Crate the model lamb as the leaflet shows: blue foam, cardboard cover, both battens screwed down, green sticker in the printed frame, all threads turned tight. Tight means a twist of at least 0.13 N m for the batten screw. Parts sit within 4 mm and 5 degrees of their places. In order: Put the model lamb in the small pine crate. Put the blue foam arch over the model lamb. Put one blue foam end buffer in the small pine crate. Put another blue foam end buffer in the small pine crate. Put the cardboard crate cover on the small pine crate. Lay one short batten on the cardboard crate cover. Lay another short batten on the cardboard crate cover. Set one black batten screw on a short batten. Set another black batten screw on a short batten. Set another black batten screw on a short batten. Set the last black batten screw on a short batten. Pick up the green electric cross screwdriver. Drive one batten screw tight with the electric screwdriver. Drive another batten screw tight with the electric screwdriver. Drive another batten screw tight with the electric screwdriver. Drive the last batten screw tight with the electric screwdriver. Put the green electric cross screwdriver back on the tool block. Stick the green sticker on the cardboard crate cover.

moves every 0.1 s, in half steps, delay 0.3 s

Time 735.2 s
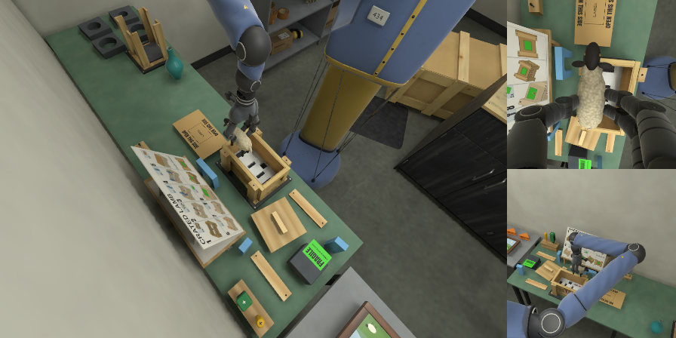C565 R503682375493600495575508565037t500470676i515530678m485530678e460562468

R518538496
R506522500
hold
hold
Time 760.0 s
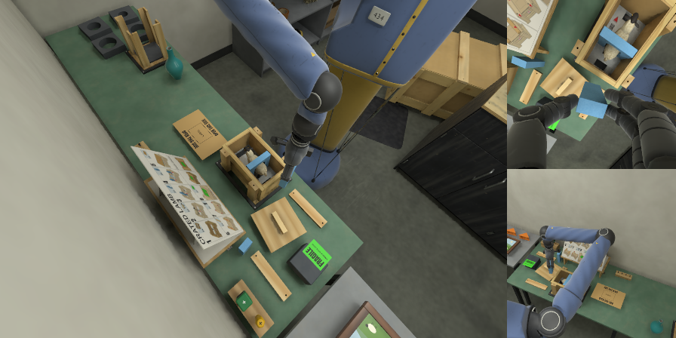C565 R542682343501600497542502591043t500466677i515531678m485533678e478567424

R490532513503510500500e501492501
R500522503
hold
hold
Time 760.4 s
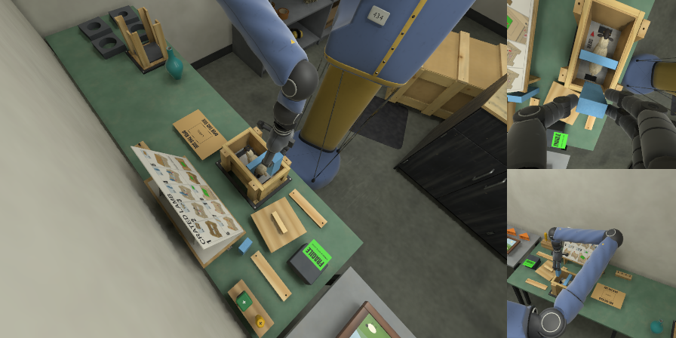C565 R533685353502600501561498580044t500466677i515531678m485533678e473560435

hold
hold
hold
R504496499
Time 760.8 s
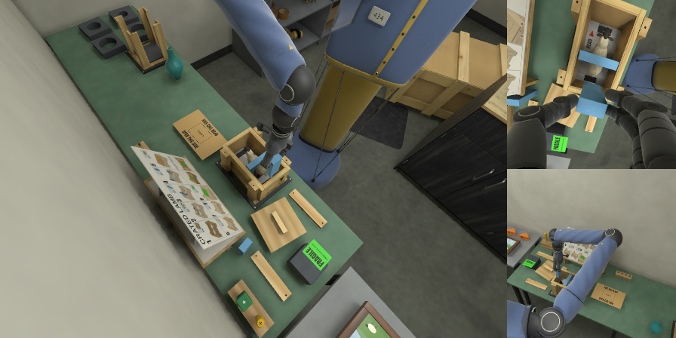C565 R532687353503600501561497579044t500466677i515531678m485533678e473560435

R506496497
hold
hold
hold
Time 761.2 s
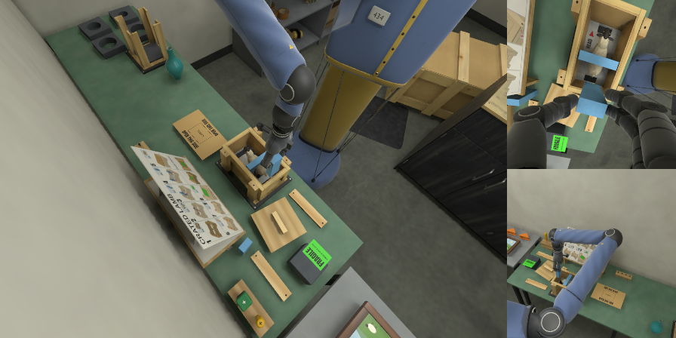C565 R532686353503600501561497579044t500466677i515531678m485533678e473560435

R501502504499500504500
R501514507497500506500
R503548506
R501582504497500500500
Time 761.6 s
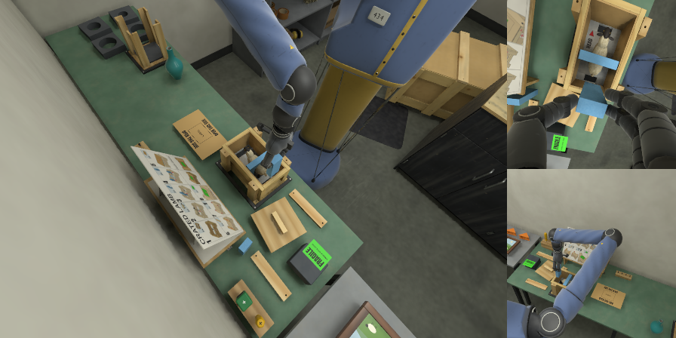C565 R533686353502600501561498579044t500466677i515531678m485533678e473560435

R499602507496500496500e484572499
R496602510491500494500e477570514
R494586514487500493500e469564537
R493562516486500492500
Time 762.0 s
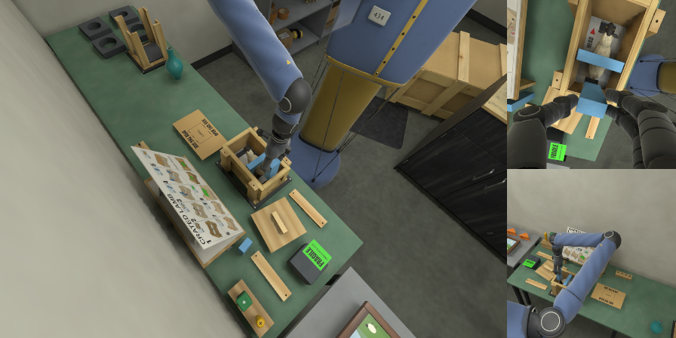C565 R532699354501600500561500579044t500466677i515531678m485533678e473567433

R497530511490500493500
R501506504
hold
R503498500
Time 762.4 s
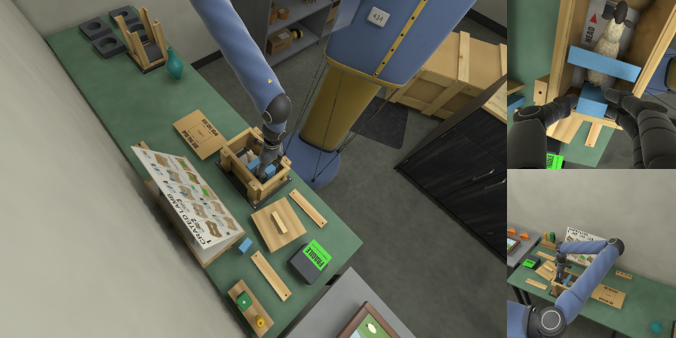C565 R530716356506600493561502579044t500466677i515531678m485533678e468579438

hold
hold
R500498503
R500498503
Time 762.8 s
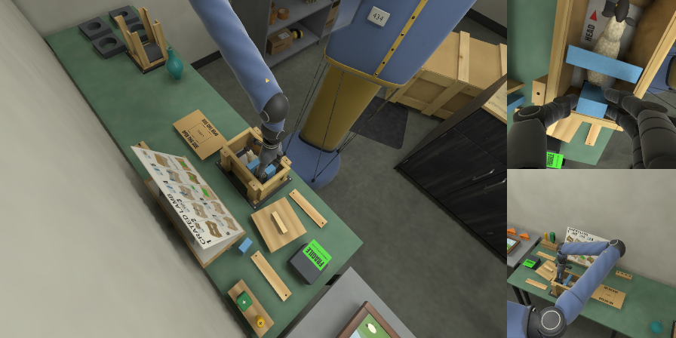C565 R531717356507599491561502579044t500466677i515531678m485533678e466581440

hold
hold
hold
R504502499
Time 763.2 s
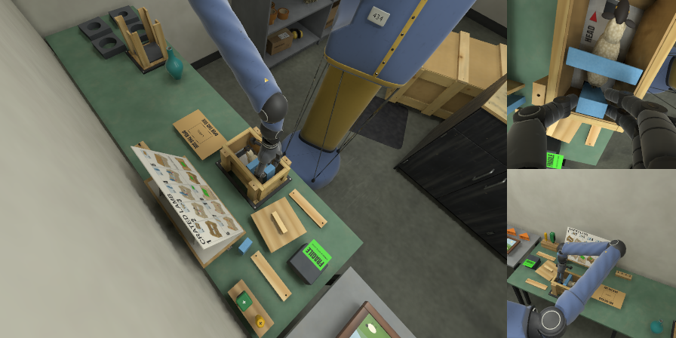C565 R530717356507599491561502579044t500466677i515531678m485533678e466581440

R506504497
R506504497501500501500
R506502497503500503500
R504502499504500504500
R507502499506500506500
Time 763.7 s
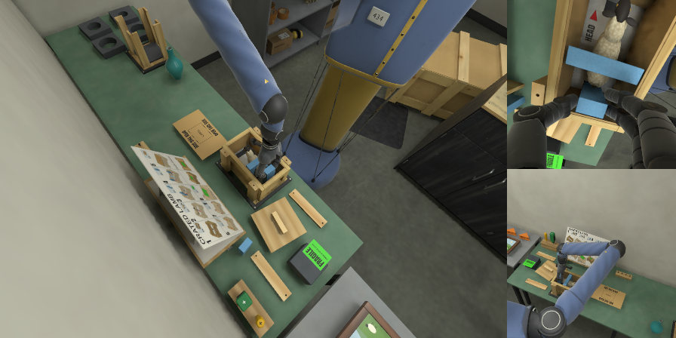C565 R530717356507599491561502579044t500466677i515531678m485533678e466582440

R508502494507500504500
R511504491507502504500
R508502494504500504500
hold
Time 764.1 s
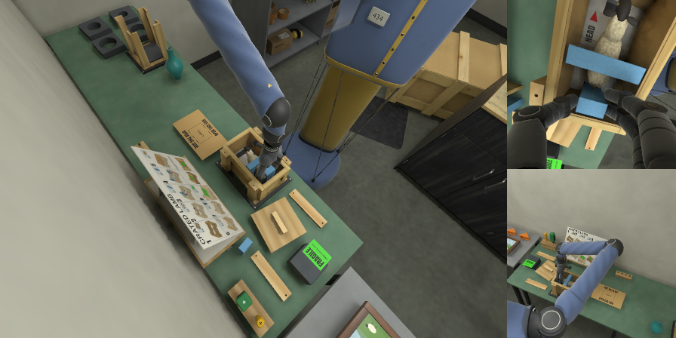C565 R531719356505600494561502579044t500466677i515531678m485533678e469581435

hold
hold
hold
hold
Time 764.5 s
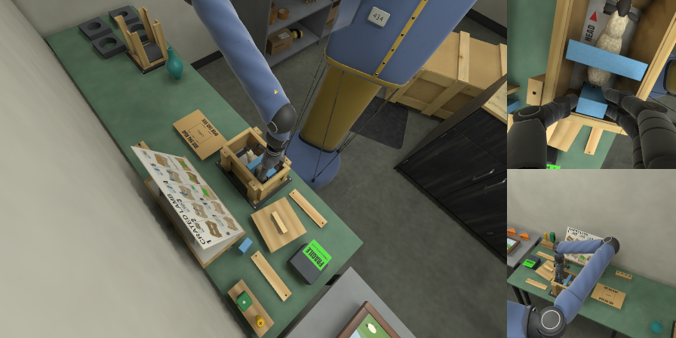C565 R532720354502600498561500579044t500466677i515531678m485533678e471581431

R506498497
hold
hold
hold
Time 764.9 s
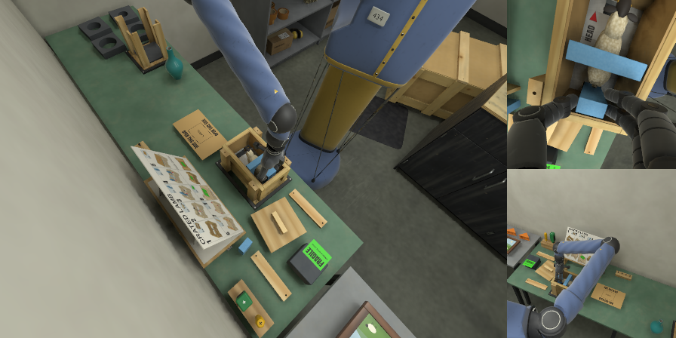C565 R532720354502600498561500579044t500466677i515531678m485533678e471581431

R504502499503500503500t500501500m500499500
R507508496504502504500t500501500m500499500
R507508496504502504500t500498500i500502500m500502500
R504504499t500497500i500503500m500503500
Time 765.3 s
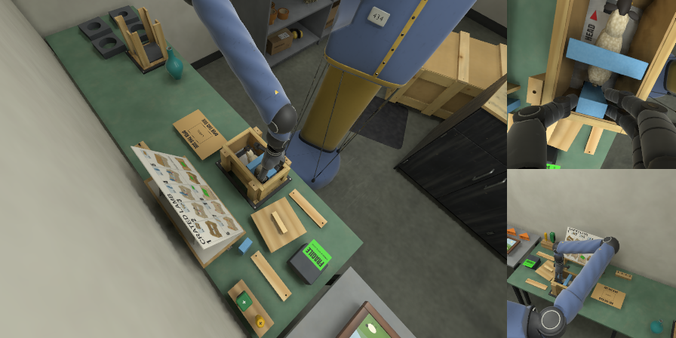C565 R532720354502600498561500579044t500466677i515531678m485533678e471581430

R504500501t500495500i500505500m500504500
R503498503t500493500i500507500m500507500
Rm500505499
Ri500504500
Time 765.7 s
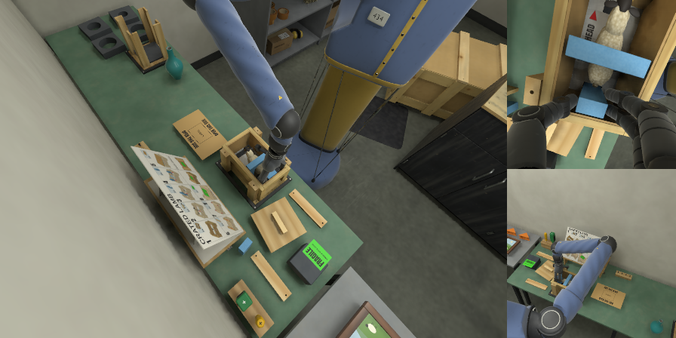C565 R533722353500600500562500579047t500464677i515533678m485535679e474582426

hold
Rt500500499
R503494500t500496499i500505500m500504500
R503476500i500506500m500505500
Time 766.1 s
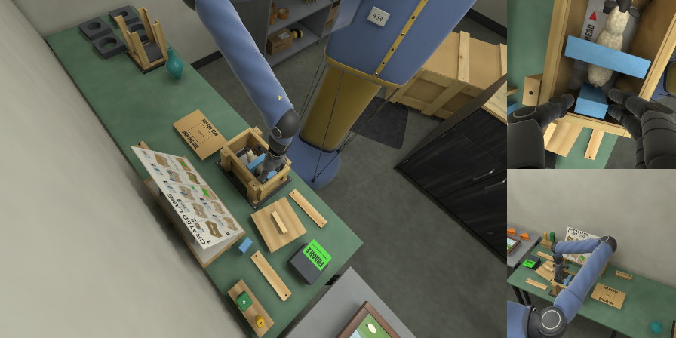C565 R533722353500600500562500579059t500458677i515539678m485541678e474582426

R503454500t500496500e499474507
R500430494500508500500e500460508
R497416486500520500500e500456511
R493434470499538501500
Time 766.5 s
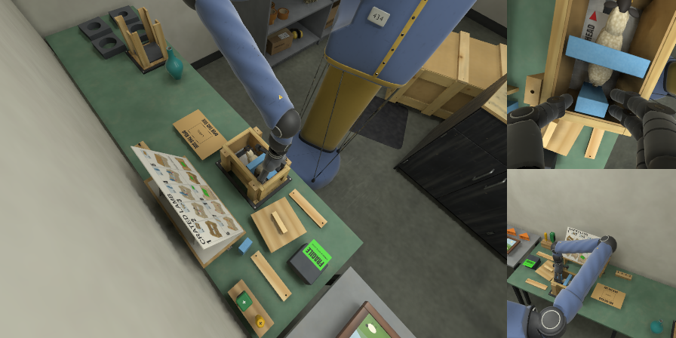C565 R533720353500600500562500579066t500455676i515543678m485543678e474581427

R488462455496552501500
R485486449493560501500
R485498449487562502500
R487502451482562504500e496518501
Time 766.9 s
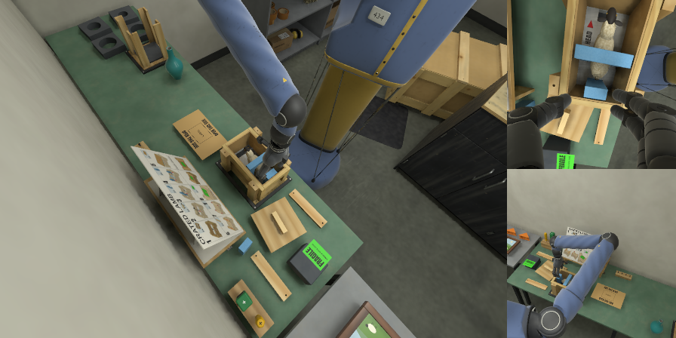C565 R532707351500600499569500572069t500453676i515545678m485546678e474573429

R488500452477560503500
R488500452473560502500
R487502453472560500500
R487502453467560499500e489532511
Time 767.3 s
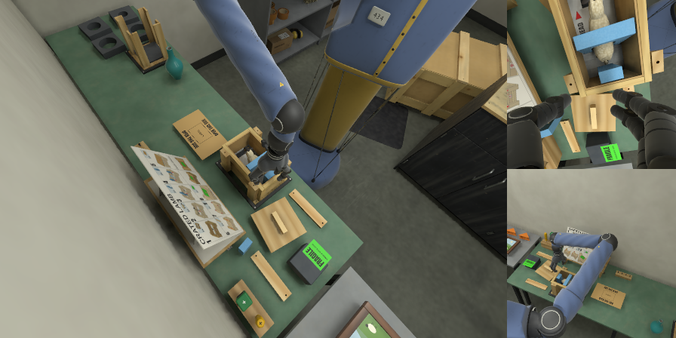C565 R528705338497600492595505529069t500453676i515545678m485546678e474576427

R487502451465558496500e486534517
R488504452463558492500e486540517
R488504452466558489500
R487502451477556483500
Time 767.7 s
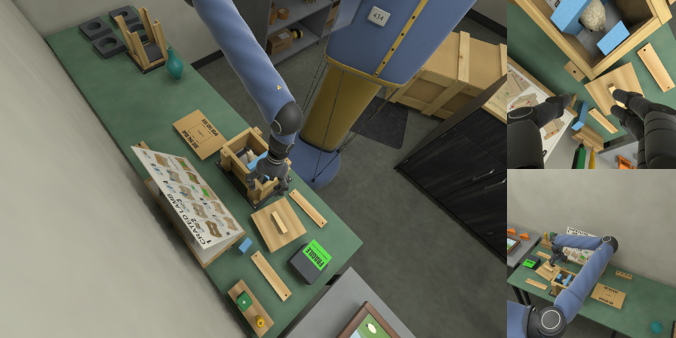C565 R525705327490596475598506483070t500453676i515545678m485546678e472582429

R484502448491556477500
R485500446504556473500
R487500445514556472500e535518445
R485500446518558473500e543514436
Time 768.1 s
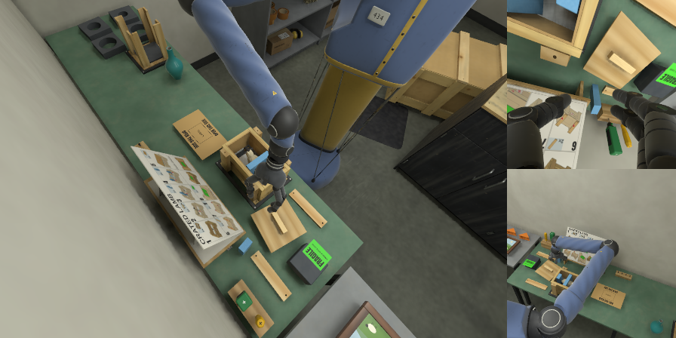C565 R521706316485591461582490444070t500453676i515545678m485546678e471589429

R485498446518560476500e547518429
R485498446518560479500
R485500446518560481500
R487504448518562487500e581486412
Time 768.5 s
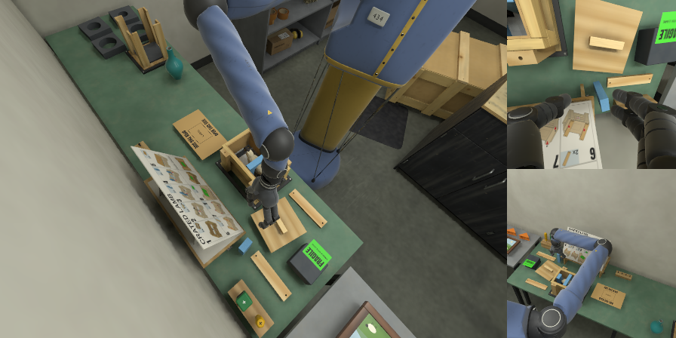C565 R518707306489595472553482417070t500453676i515545678m485546678e478593419

R485500446515562490500e590454409
R484496445511560494500e590474417
R484502448508560497500e583520427
R487522456504556499500e576550437
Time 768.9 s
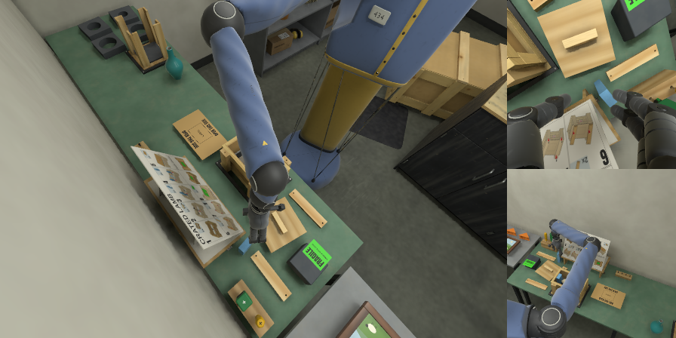C565 R514709294498600492503492400070t500453676i515545678m485546678e491595403

R488538461503548500500e567558448
R493546476499532501500e549552464
R501542490499514501500e531544480
R500518500
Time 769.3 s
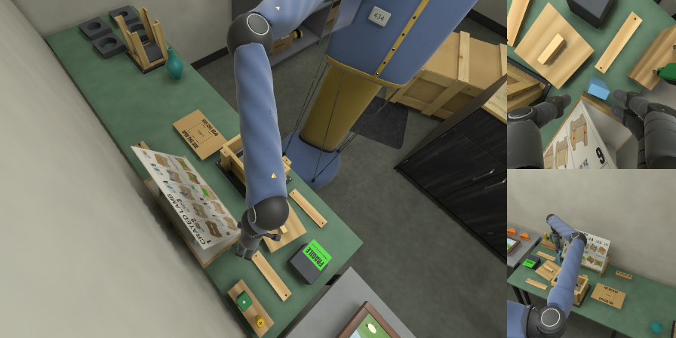C565 R510710282501600500460500408070t500453676i515545678m485546678e508594388

hold
hold
hold
hold
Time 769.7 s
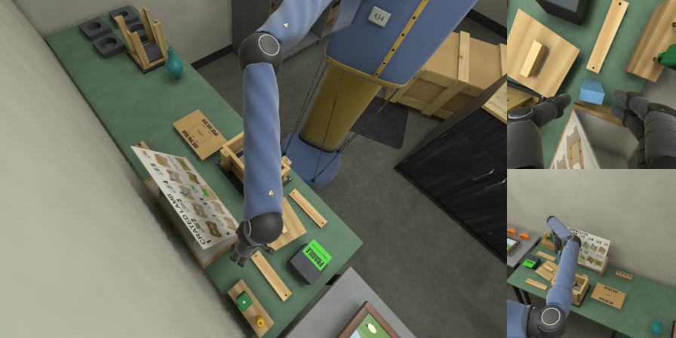C565 R509719279501600500446501416070t500453676i515546678m485546678e514602384

hold
hold
hold
hold
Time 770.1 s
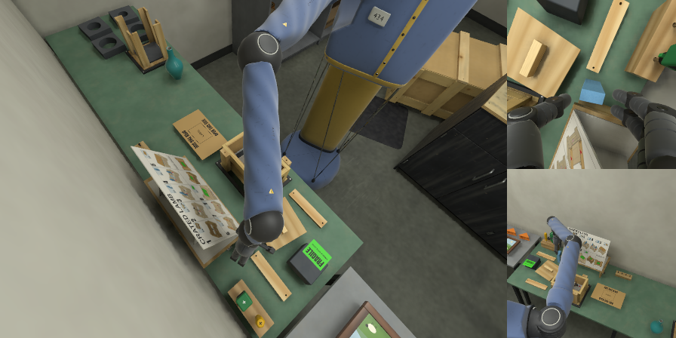C565 R509719279501600500447500415070t500453676i515546678m485546678e513601384

R503512503500498503500
R503528503
R506540503500498500500
R504540501500498500500
R504536501
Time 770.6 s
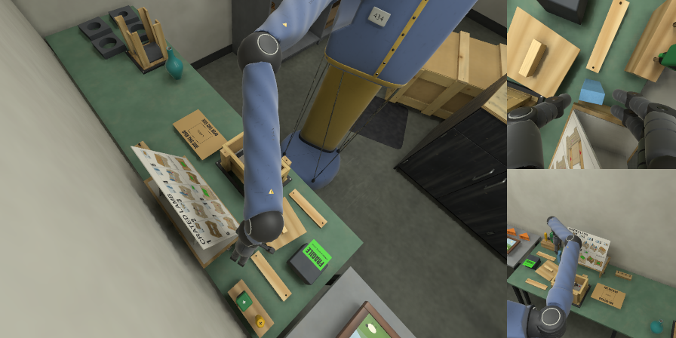C565 R509720279500600500447500415070t500453676i515546678m485546678e513602384

R503526503
R504514504
hold
hold
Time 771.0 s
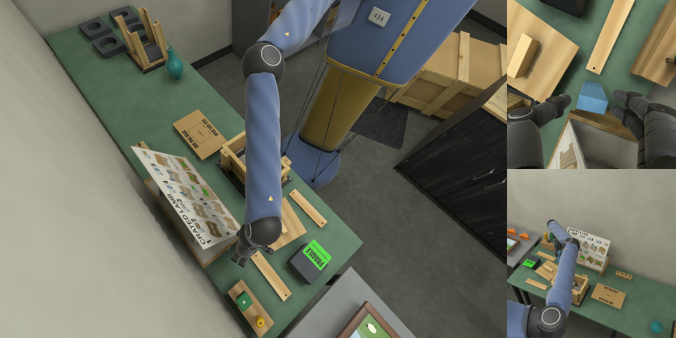C565 R509728279500600500448500414070t500453676i515545678m485546678e516608383

hold
Rt500504500i500496500m500496500
Rt500512500i500488500m500488500
Rt500512500
Rt500501500i500499500m500499500
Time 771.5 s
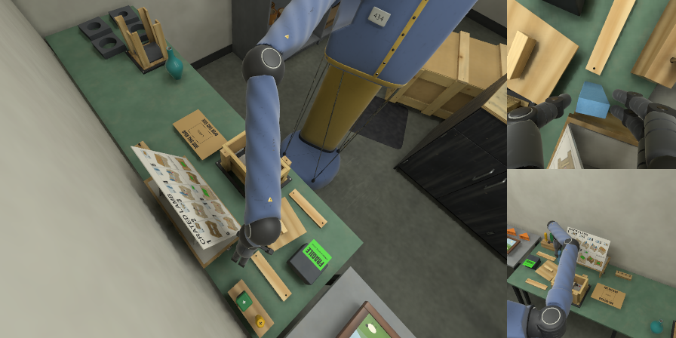C565 R509731279500600500448500414070t500453676i515545678m485546678e516609383

Rt500504499i500497500m500497500
Rt500507498i500496499m500495499
Rt500509498i500493499m500492499
Rt500507499
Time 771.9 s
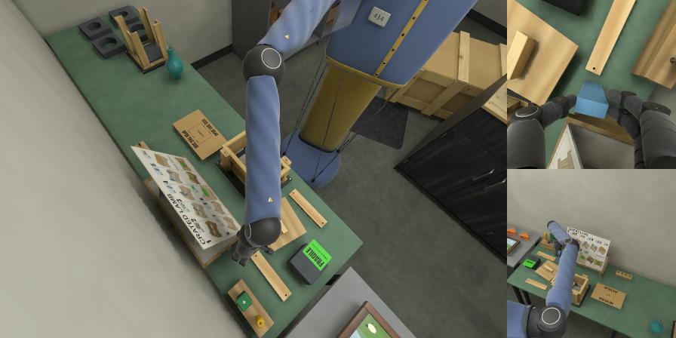C565 R509731279500600500448500414050t500463677i515536678m485536678e516609383

R503494503i500496500m500492499
R503482503m500491499
R503468503t500506499i500497500
R503462503m500491499
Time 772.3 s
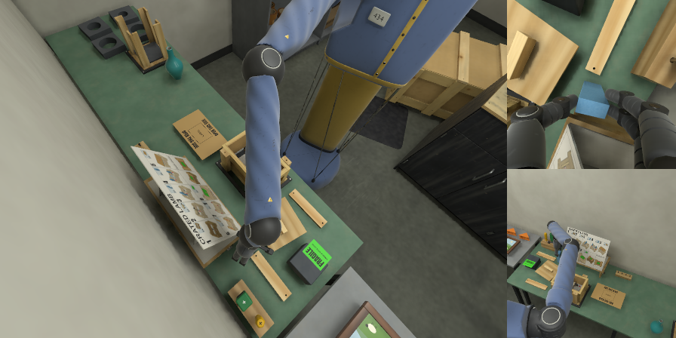C565 R509731279500600500448500414045t500466676i515531677m485536678e516609383

R503466503t500506499
R501478501m500493499
Rt500503500i500501500m500494499
Rt500501500m500495499
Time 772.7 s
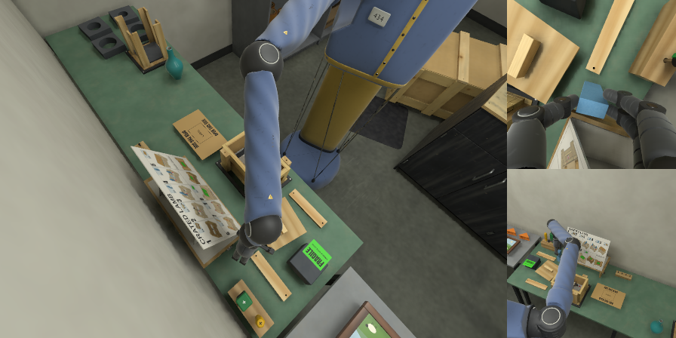C565 R509726279500600500448500414041t500468676i515528677m485535678e514606384

Ri500503501m500496499
R503492503t500499500m500497499
R504472504
R503450503i500502500
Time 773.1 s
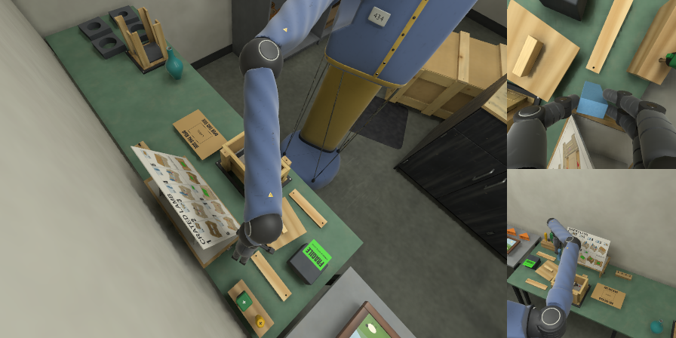C565 R509724279500600500448500414040t500468676i515528677m485534678e514605384

R504422501t500501500m500499500e506450494
R504402501t500502500m500498500e508426494
R504384501t500503500i500499500e510414496
R501382504t500504499m500497499e514414497
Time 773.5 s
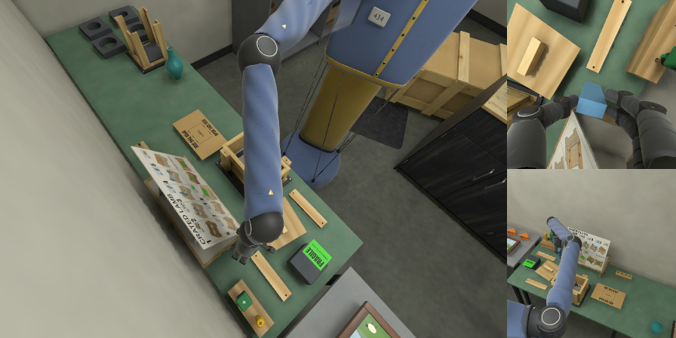C565 R509719279499600500448500414043t500466676i515531678m485533678e513602385

R501378507e510424501
R502378516t500502499e507414510
R502382533t500501500m500497500e492412526
R502388552500502500500e471426541
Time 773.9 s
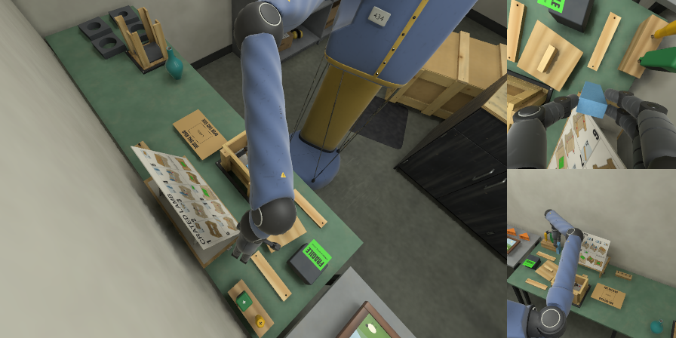C565 R509696279499600499448499414042t500467677i515531678m485534678e511582386

R499406575496502501500t500501500e440436570
R498430593494502503500t500501500i500501500
R500456606492504503500m500498499
R501480610489504506500
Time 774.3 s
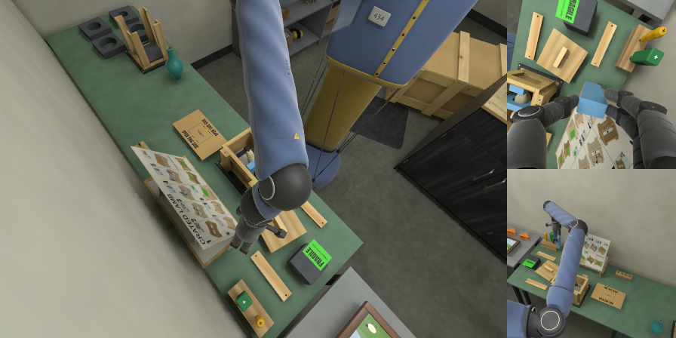C565 R509675284499600499448499414042t500467676i515531678m485534678e506562395

R500498617487504507500t500501500e413498614
R500510626487504507500m500498500e419502620
R501518633489504506500e425510619
R501524636494504503500e435516612
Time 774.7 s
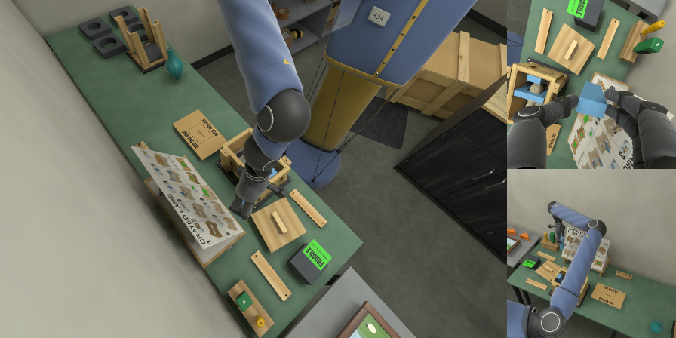C565 R508661306495599491446490416043t500467677i515531678m485533678e487553418

R500522634500504500500e447520599
R497524634510504496500e458518588
R496526633515504493500e465518581
R497524632520504491500e468520578
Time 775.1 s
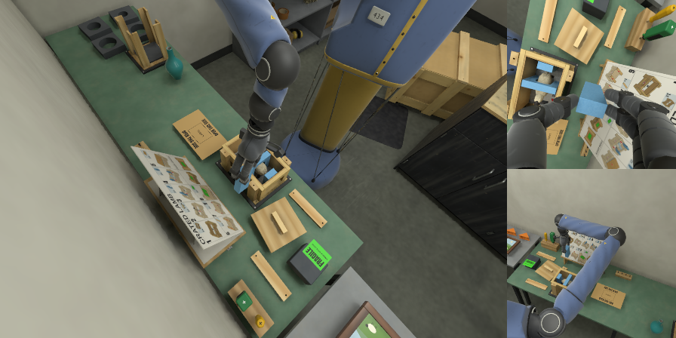C565 R507665330490598483445480419043t500467677i515531678m485534678e471554443

R497524632520504491500e470524579
R497522632517504491500e471526587
R498530622513504493500e478516582
R499544598508504494500t500501500e486506565
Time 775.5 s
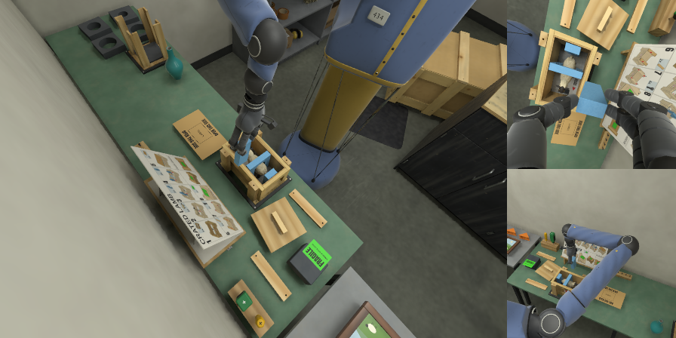C565 R505671363492599490442488420043t500467677i515531678m485534678e463557462

R501554565e492514537
R500550531
R502536510
R501516501
